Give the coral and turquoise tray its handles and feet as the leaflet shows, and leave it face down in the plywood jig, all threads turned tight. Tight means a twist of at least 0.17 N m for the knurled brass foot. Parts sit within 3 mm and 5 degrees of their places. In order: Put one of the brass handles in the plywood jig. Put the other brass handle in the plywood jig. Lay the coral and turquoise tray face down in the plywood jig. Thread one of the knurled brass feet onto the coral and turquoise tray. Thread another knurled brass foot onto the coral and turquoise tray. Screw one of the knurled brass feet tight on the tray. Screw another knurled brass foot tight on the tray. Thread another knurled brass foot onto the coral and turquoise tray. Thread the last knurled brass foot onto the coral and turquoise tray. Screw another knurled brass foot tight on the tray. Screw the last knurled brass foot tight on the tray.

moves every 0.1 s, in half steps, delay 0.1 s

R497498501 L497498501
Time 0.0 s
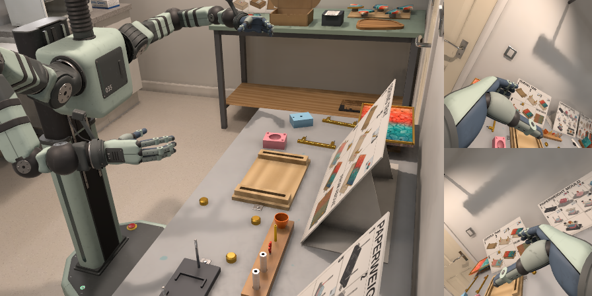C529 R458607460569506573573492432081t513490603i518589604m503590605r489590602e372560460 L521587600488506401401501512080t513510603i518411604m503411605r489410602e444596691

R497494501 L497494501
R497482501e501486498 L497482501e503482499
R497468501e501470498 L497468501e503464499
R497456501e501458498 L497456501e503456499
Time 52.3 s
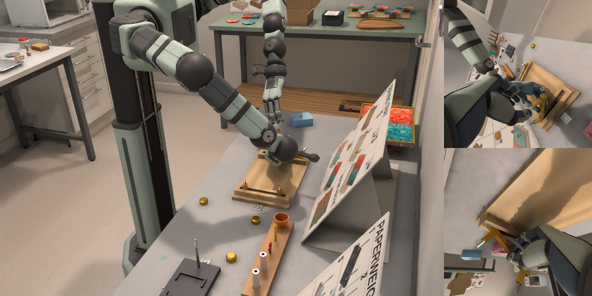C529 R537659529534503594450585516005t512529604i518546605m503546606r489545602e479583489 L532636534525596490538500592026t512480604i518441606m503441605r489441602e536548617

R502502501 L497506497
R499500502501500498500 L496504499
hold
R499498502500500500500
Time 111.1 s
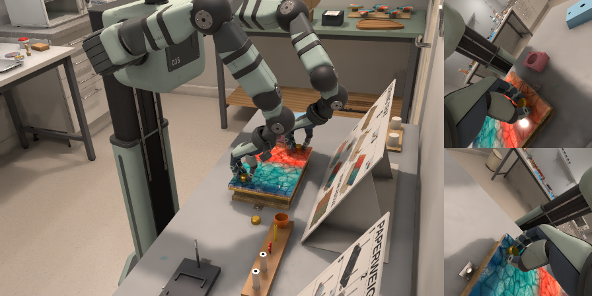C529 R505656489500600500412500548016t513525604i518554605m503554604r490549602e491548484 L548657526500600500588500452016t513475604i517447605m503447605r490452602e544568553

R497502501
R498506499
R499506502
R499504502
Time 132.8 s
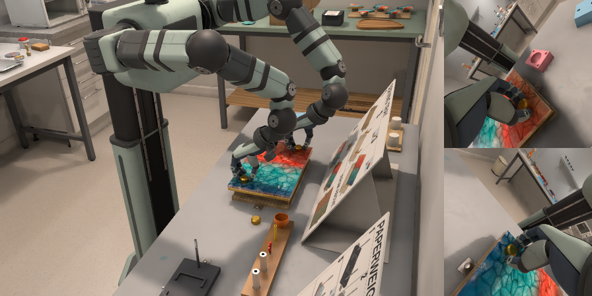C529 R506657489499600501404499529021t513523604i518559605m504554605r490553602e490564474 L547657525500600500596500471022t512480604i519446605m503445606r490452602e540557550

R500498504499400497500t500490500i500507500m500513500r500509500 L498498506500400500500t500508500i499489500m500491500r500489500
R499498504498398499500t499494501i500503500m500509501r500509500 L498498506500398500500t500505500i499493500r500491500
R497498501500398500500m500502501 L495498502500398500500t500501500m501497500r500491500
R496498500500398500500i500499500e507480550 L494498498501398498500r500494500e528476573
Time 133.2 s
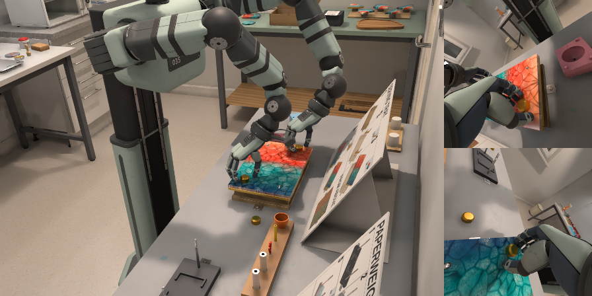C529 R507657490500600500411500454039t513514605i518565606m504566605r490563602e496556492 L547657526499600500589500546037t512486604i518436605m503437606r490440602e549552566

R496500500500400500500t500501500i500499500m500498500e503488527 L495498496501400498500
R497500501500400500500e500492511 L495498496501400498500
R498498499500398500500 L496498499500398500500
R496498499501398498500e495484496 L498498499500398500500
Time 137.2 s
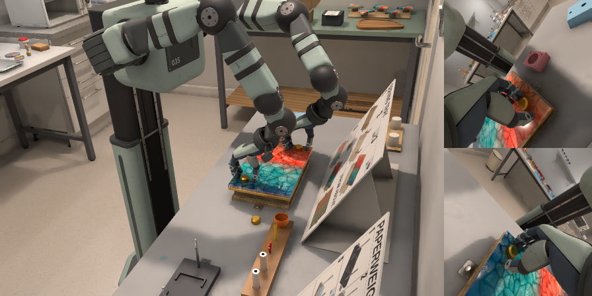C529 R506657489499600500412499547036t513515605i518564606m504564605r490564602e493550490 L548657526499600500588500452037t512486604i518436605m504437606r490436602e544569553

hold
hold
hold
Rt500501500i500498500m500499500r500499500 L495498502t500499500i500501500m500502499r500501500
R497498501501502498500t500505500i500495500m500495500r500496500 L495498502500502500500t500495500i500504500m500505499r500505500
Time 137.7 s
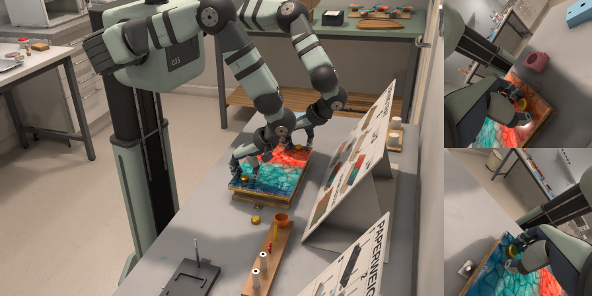C529 R506657489499600500412499548036t513515605i518564606m504564605r490564602e493550490 L548657526499600500588500452037t512486604i518436605m504437606r490436602e544570553

Ri500494500r500495500 Li500505500m500505500
R496500500500502500500t500505500i500494500m500495500r500495500 Lt500496500m500504500r500506500
Rt500505500i500494500m500495500r500495500 L497498501501502498500t500496500i500504500m500504500r500506500
R497498501500502500500t500505500i500494500m500495500r500495500 Li500504500m500505500r500506500
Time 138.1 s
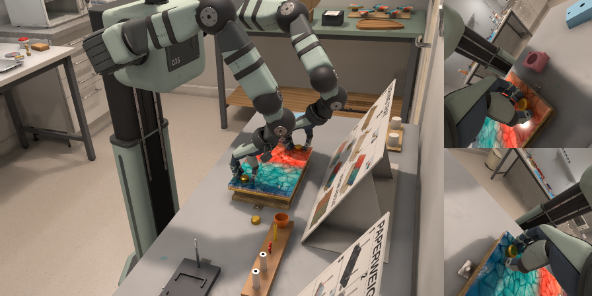C529 R506657489500600500413499549025t513520605i518557606m504559605r490559602e493550489 L548657526499600500587500451027t513481604i518441605m504442605r490442602e544569553

Rt500505500i500494500m500495500r500495500 L497498503500502500500t500497500i500504500r500506500
R500498500498502499500t500500499i500499500m500495500r500495500 L497498503t500497500i500505500m500504500r500506500
R500500500498502499500i500500499m500495500r500495500 L497498501500502500500t500501500i500505500m500505500r500506500
R500500500500506500500t500503499i500495498m500499499r500495500 L497498501500506500500i500505500m500505500r500506500
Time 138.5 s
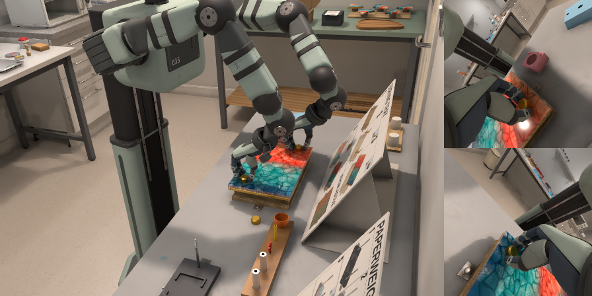C529 R506657489500600500413500550020t513522605i518555606m504553606r490553602e493550489 L548657526500600500587500450020t513479604i518446605m504447605r490449603e544569552

R498498499500516500500t501512498i500490498m500498499r500495500 L497498501500516500500t500496499i500502499m500500499r500501500
R498498499500530500500t501518496i499487497m500497498 L497500501500530500500t501486497i500505498m500501499
R496500500500562500500m500496498 L498500499498562499500t502478494i499508497m500503498
R496500500500592500500t503516495 L496498500498592499500t502478493i499510496m500505498
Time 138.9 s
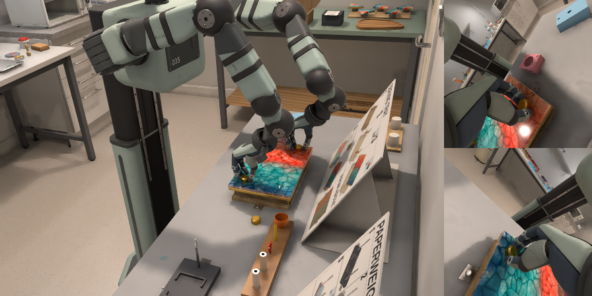C529 R506657489499600500424500565017t511524604i518554606m504553605r490547602e489549480 L548657526500600500576500435017t513477604i518447605m503447605r490452602e538567545

R494500500501606498500 L494498500498606499500i499512496m500507497r500501500
R493500502501608498500t504517495m500496498 L494498500500608500500
R495500502500608500500t505519494i499487495m500495498 L495500502500608500500t499481494i500513496
R497500503499608502500t505521493i499485495m500494498 L494500504498608499500e476474489
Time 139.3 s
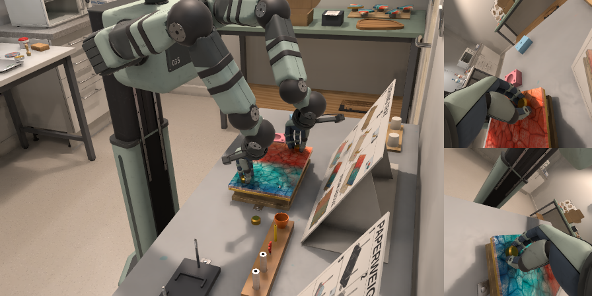C529 R506657489500600501493499600017t511524604i518554606m503553605r490547602e475548460 L548657526500600501507501400016t515475604i517446605m503448605r490452603e525559536

R496500505497608501500t505522492 L494500504497608501500e507482509
R496500505498608499500 L495500502499608502500e521484519
R496500505500608500500 L493500502497608501500e515478516
R496500505500606500500 L492500503497608501500e521478523
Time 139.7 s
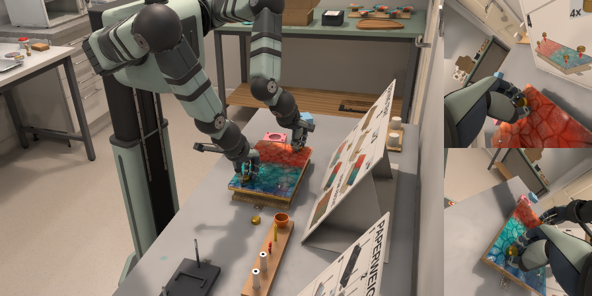C529 R506657489500600500569500573016t511525604i517554606m503553605r490547602e463548450 L548657525500600501432501427015t515475604i519446605m503448605r490453602e527554539

R496500505497600501500 L492500503497602501500
R496500505497594501500e525510514 L492500503497594501500t497482494i498514495e518478522
R496500505497578501500t506520493i500483494e538508523 L492500503497580501500
R496500505497560501500 L492500503497562501500
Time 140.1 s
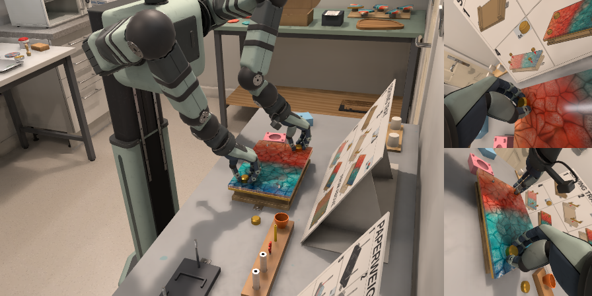C529 R506657489500600501599500515016t511525604i517555606m503553605r490547602e465549451 L548657525501600501401501485015t514475604i518446606m503447605r490453602e529550542

R496500505497550501500 L492500503499552502500
R496500505497548501500 L492500503499548502500
R496500505497548501500 L494500504497548503500
R498500506497548501500 L493500506497550503500
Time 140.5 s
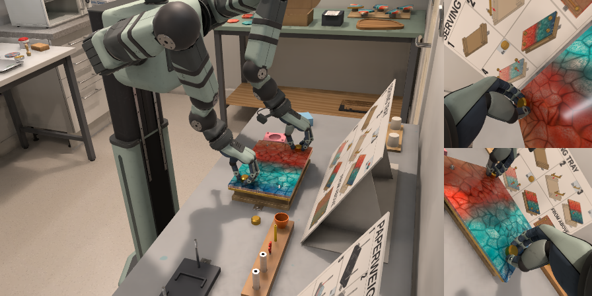C529 R506657489500600501595500468016t512525604i519555606m503553605r490547602e481547467 L547657525501600501405501532016t512474604i517446606m502446605r490453602e534546549

R498500506497548501500 L492500505499550504500
R499500504497550501500e541524560 L492500503499550502500
R499498504498552499500e529530543 L492500503499550502500t499483494i500515495m501510497
R499498504498556499500 L492500503499556502500
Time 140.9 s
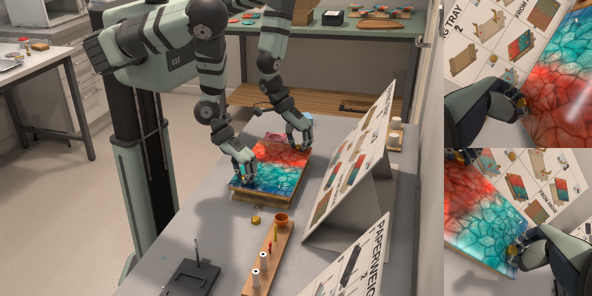C529 R506657490500600501577500436016t512525604i519554606m503552605r490547602e491551481 L547657526501600500423501564016t512474604i517446605m502446605r490453602e542543560

R499500504497562501500 L492500503499564504500
R500498504497566501500 L494500504497568503500
R501498503497578501500 L497498503497580503500
R499500502499596502500e510508530 L497498503499596502500t503484494m502511495
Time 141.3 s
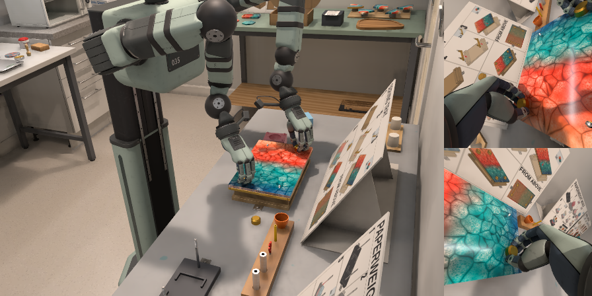C529 R506657490501600500538500407016t512525604i519554606m503552605r490547602e494554490 L547657526501600500462500593015t510474604i518446605m502446606r490453602e549544574

R499498502499606502500 L497498503497606501500
R499498502499608502500e507516511 L497498503497608503500
R500498500500608500500e505512508 L497498503499610502500t503482494m500509497
R499498502500608500500 L497498503499610502500
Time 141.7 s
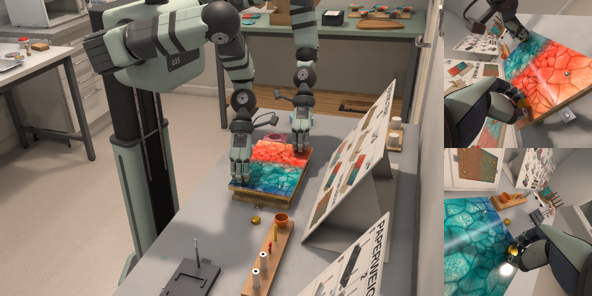C529 R506657490500600500461500408016t512525604i519554606m503552605r490547602e495556492 L547657526501600500539500592016t510476604i518448605m504446605r490453602e550547573

R499498502500608500500e500518487 L497498503499608502500
R500500500500610500500t507521493i498483494e497516480 L497498501499608502500
R500498500500608500500 L497498501500608500500t504481494i499512496
R498498499502608501500e484520445 L497498501500608500500
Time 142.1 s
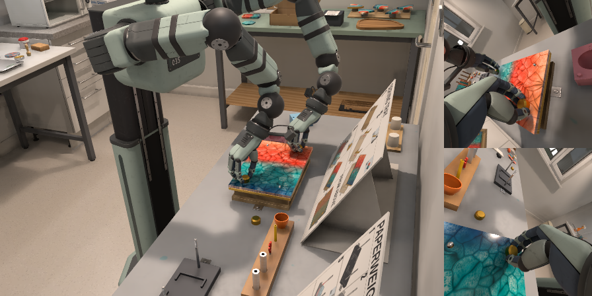C529 R506657490500600499406500466016t512525604i518555606m503552605r490547602e495561486 L548657526500600499594500533016t511476604i518448605m503447605r490453602e546554560

R496500499502608501500 L496498499500608500500
R496498500500608500500 L496498499500606500500
R496498500500580500500t503520493 L496498499500578500500
R496498500502536501500 L496498500502536501500
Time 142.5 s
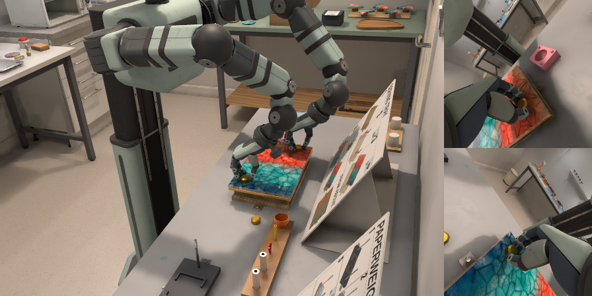C529 R506657489500600499410500543016t515525605i518555606m503551605r490547602e487566468 L548657526500600500590500456016t513476604i518448605m503448605r490453602e536560546

L499498504500508500500
L498498506
R499498504500500500500t503518494i499484495m501497499
Rt502515495i499486495m501498499
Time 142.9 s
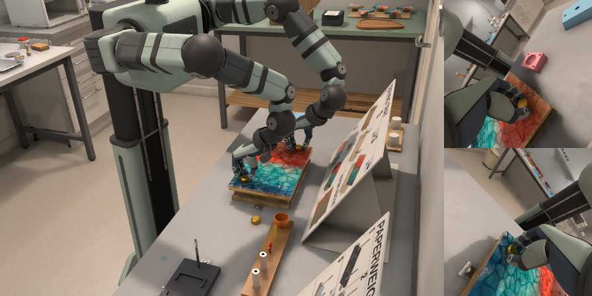C529 R506657489499600500414499551016t514525605i518555606m503551605r490547602e486566467 L548657526500600500586500449016t514476604i518448605m503448605r490453602e536560545

hold
hold
Lt500480493
Rt501510497i499491497m500498499 Lt500486496i499508497m501504498
R497498501t500502500i500498500m500499500 L497498503500498500500t500497499i500502499m500501499
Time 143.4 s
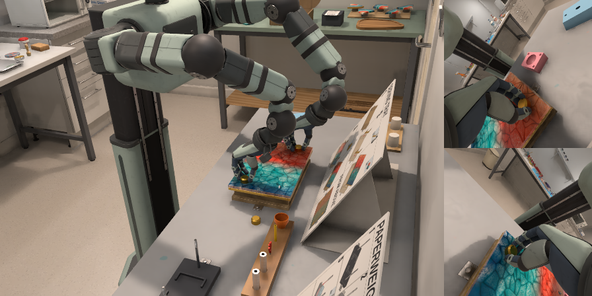C529 R506657489499600500414499551016t514524605i518555606m504552605r490547602e486566467 L548657526500600500586500449016t514477604i518448605m503448605r490453602e536560545

R497500501500498500500t500499500i500501500m500501500 L499498504t500501500i500499500m500499500
R497500501500496500500r500501500 L499498504500498500500r500499500
R497498501500494500500t500499500i500501500m500501500r500502500 L499498504500494500500t501500500i500499500m500499500r500498500
R498498499500488500500m500501500 L499498502500486500500t501500500i500499500m500499500
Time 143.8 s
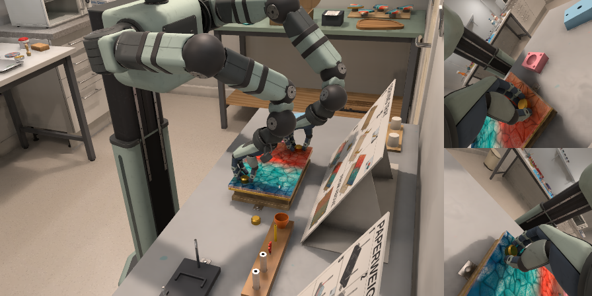C529 R506657489499600500412499548020t514522605i518557606m503554605r490548602e486566468 L548657526500600500587500452020t513479605i518446605m503447605r490452602e536560545

R497498501500472500500t500496500i500504500m500504500r500504500 L499498502500470500500t500503500i500496500m500496500r500495500
R499498504501438498500t500494500i500507499m500508500r500510500 L497498503501438498500t500506500i500493500m500491500r500490500
R499498504501410498500t500493500i500508499m500511500r500510500 L496498505501412498500t499508500i500491500m500490500r500486500
R500498504498398499500t499495500i500505499m500507500r500509500 L498498506500400500500t499504500
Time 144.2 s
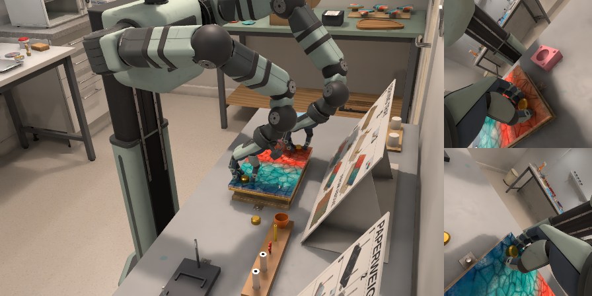C529 R506657489500600501400500507032t513517605i518563606m503561605r490556602e492561480 L547657526500600500600500493031t513484605i518440605m503439605r490442603e543557554

R499498504498398499500i500501500m500503500r500508500 L497498503500398500500i499496500e540474575
R497498503500398500500e513472567 L496498500500398500500
R494498500500398500500i500499500e507482543 L494498498501398498500
R496500499500400500500e503486527 L496498499501398498500
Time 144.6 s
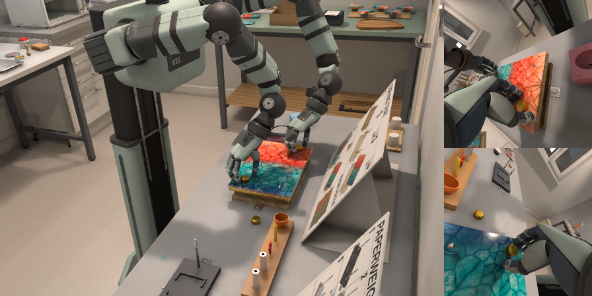C529 R506657490500600500424500435037t513515605i518564606m503564605r490564602e496555494 L547657527500600500576500565037t513485605i517436605m503436605r490436603e550550569

R496500499500400500500e499490508 L497498497500400500500
R497498501500398500500 L496498499500400500500
R497500501501398498500e496490494 L496500499501398498500
R496500500501400498500e496496483 L497500497503398499500
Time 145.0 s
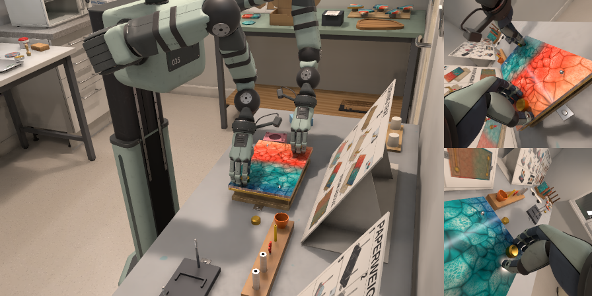C529 R506657490500600499492499400037t513515605i518563605m503564605r490564602e495552496 L547657527500600500509500600037t513485605i517436605m503436605r490436603e551546578

R496500500502404501500e493494478 L497498497503402499500
R498498499500416500500e491500460 L499498497501414498500
R498500499501428498500 L499500497501426498500
R498500499503434499500 L497500497503432499500
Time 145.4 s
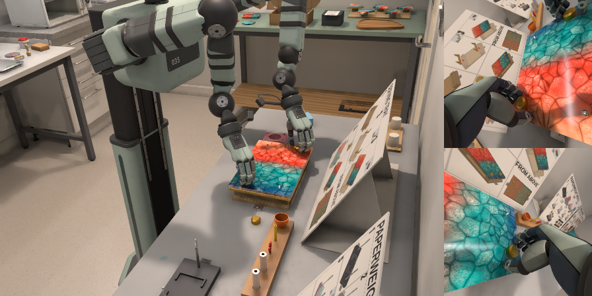C529 R506657490500600500554500416037t513515605i518563605m503564605r490564602e494552489 L547657526499600500446500584037t513485605i517436605m503436605r490436603e548544570

R498498499501438498500 L499500497501438498500
R496500500501442498500e476480455 L498500499501442498500
R496500500502444501500e464476442 L498500499503442499500
R497498501500446500500 L500498500501444498500
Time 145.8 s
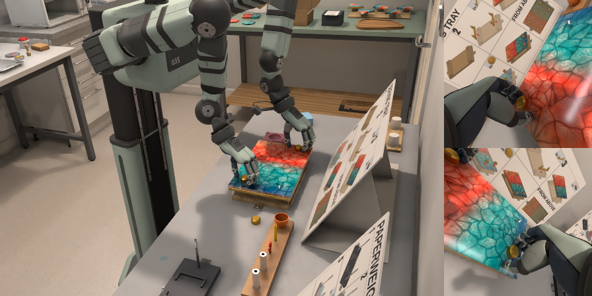C529 R506657490500600500586500448037t513515605i518563605m503564605r490564602e488548479 L547657526500600500415500553037t513485605i517436605m503436605r490436603e539545555

R497500501500450500500 L500498500501448498500
R497500501502452501500 L498500499503450499500
R497498501502452501500 L498500499503452499500
R497498501502448501500 L498500499500448500500
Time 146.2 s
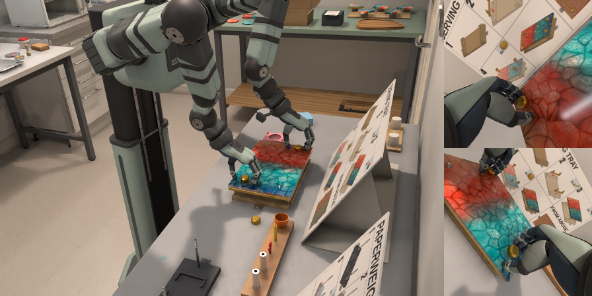C529 R505657489500600500598500482037t513515605i518564605m503564605r490564602e475547460 L547657525500600500402500517037t513485605i517436605m503436605r490436603e533548546

R499498504502438501500 L499500502500440500500
R500498504501430498500 L499500502501432498500
R501500503503422499500e457508467 L499498502501424498500
R499500502503410499500 L501500503502412501500
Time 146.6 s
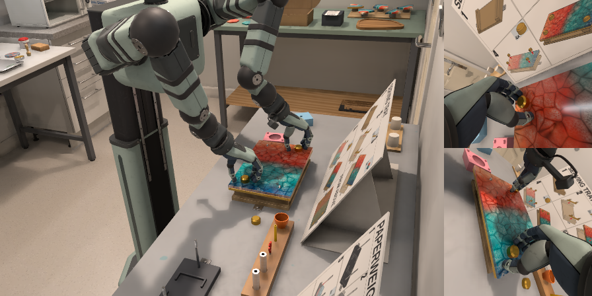C529 R505657490500600500595500533037t513515605i518564605m503564605r490564602e464549450 L547657525501600500406500467037t513485605i517436605m503436605r490436603e529552542

R500498500502400501500 L501500503502402501500
R500498500500396500500 L501500503502398501500
R501498503500398500500 L502500505500398500500e494534487
R499500504500398500500 L500500504500400500500e487528484
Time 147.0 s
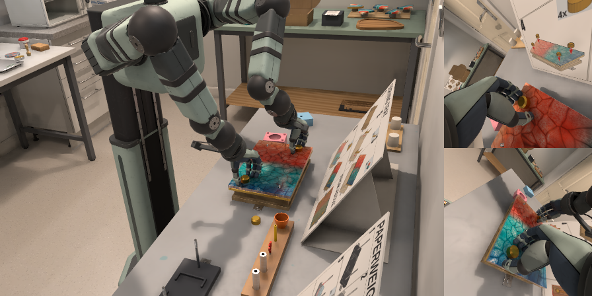C529 R506657489500600500546500589037t513515605i518564605m503564605r490564602e468547454 L548657526500600500455500411037t513485605i517436605m503436605r490436603e529560539

R499498504502398501500 L499498504502400501500e492530488
R499498502502398501500 L499498504502400501500e503532497
R499500502500398500500 L500498504500400500500e515528510
R500498504500398500500 L500498506500398500500e534522528
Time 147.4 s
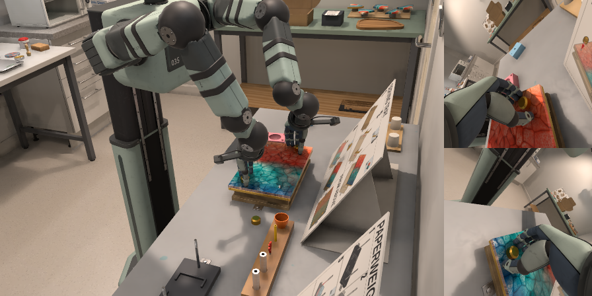C529 R506657489501600501470500595037t513515605i518564605m503564605r490564602e481549467 L548657525500600500530500405037t513485605i517436605m503436605r490436603e530565539

R500498504499398502500 L499498508502398501500
R500498504497398501500 L499498508502400501500e563520560
R500498504500418500500 L497498507500418500500e562512568
R499498504500460500500 L498498506500458500500e531508537
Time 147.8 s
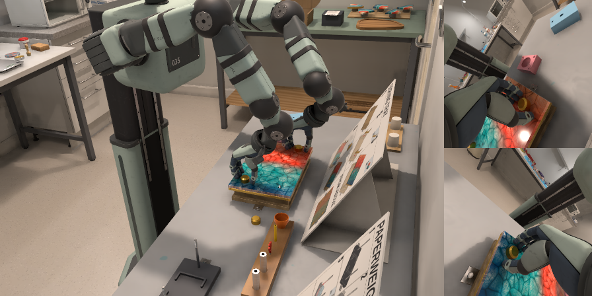C529 R506657489500600500414500551037t513515605i518564605m503564605r490564602e493550488 L548657526500600500585500448037t513485605i517436605m503436605r490436603e543569552

R496500500500490500500
hold
hold
L497498501
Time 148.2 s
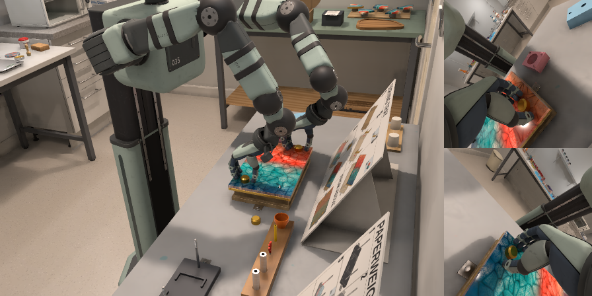C529 R506657489499600500412499547037t513515605i518564605m503564605r490564602e493550490 L548657526500600500588500452037t513485605i517436605m503436605r490436603e544569553

Rt500503500i500498500m500498500r500499500 Lt500497500i500501500m500501500r500502500
R497498501t500506500i500495500m500495500r500495500 L496498500t500493500i500505500m500505500r500506500
R497498497500502500500t500506500i500495500m500495500 L493496497
Rt500506500i500495500m500495500r500495500 L493496497500502500500t500494500i500505500m500505500r500506500
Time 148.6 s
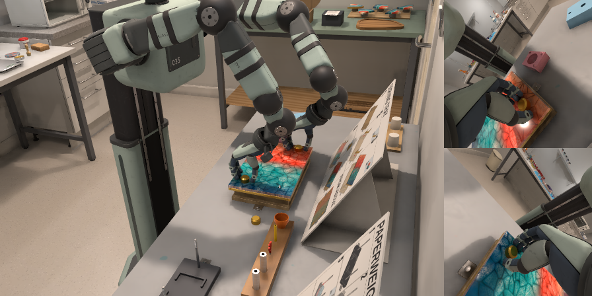C529 R506657489499600500412499548028t513519605i518560605m503560605r490561602e493550490 L547657526500600500588500452028t513480605i517440605m503440605r490441603e544569553

R496500499500502500500t500506500i500495500m500495500r500495500 Lt500495500i500505500m500505500r500506500
Rt500505500i500495500m500495500r500495500 L497500501500502500500t500500499i500505500m500505500r500506500
R497498501500502500500t500505500i500495500m500495500r500495500 Lt500501500i500505500m500505500r500506500
Rt500500499m500495500r500495500 L497498503500502500500i500501500m500505500r500506500
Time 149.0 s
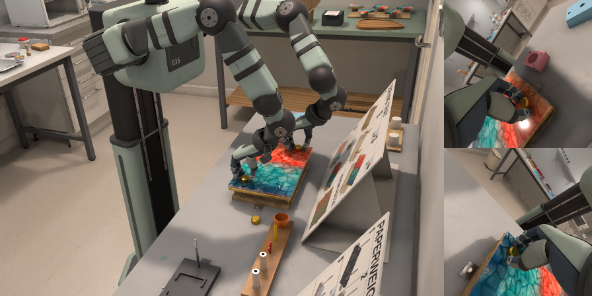C529 R506657489499600500413499549019t513523605i518555606m503555606r490555602e493550489 L547657526500600500587500451021t513479604i517444606m503445605r490448603e543569552

R497498501501502498500t500506498i500497499m500499499r500494500 Lm500505500r500506500
R499500502501504498500t501515495i500494497m500497498 L497498501500504500500m500505500r500506499
R500500500498506499500t502523492i499490496m500496497 L497500501500506500500m500505500r500506499
R498498499500514500500t502523492i499489496m500494497 L497500501498514499500t500494499i500503499m500501499r500500499
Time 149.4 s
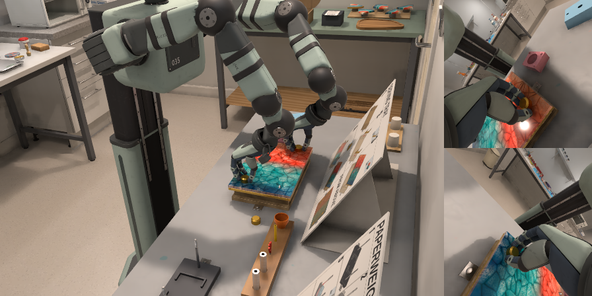C529 R506658488500600500414500552016t513525604i518554605m503555605r490549602e493550488 L547657525499600500585501448020t513480605i517444606m503450606r490455602e543569551

R497498501500526500500t501518494i499490497 L499498504498526499500t501489497i500506498m501502498r500498500
R495498502500558500500t501513496i500492498m501494498 L497500503500558500500t501488497i500507498
R495498502500590500500 L496500500500590500500t501488497i500508498m501503498
R496500500500606500500t501513496 L494498498499606497500t500487497i500509498m500503499
